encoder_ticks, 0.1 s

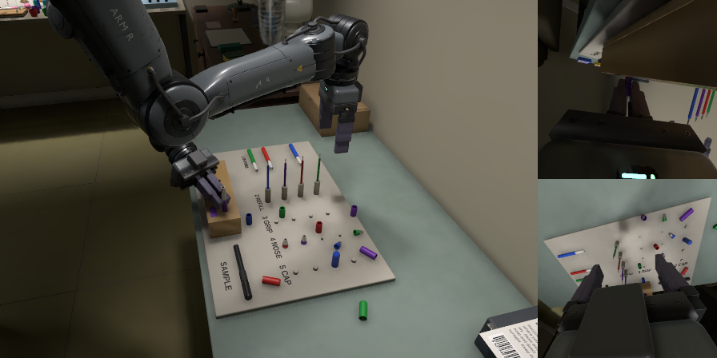R joints 12 -6 -25 87 -2 -100 28, 462 -38 983, 0 0 -100, 0 -100 0, 94. L joints -24 16 -42 85 -10 7 -12, 208 -64 862, 49 -77 -41, 84 54 0, 11. Torso joints 639. Base. Camera 176 -724 1409, 17 78 -60, 98 -20 0
2185,1978,1762,3034,2025,909,2364,94,1770,2225,1574,3016,1932,2131,1913,11,639,0,0,2048

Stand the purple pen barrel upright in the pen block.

2185,1978,1763,3034,2025,908,2364,94,1770,2225,1574,3013,1932,2134,1912,23,639,0,0,2048
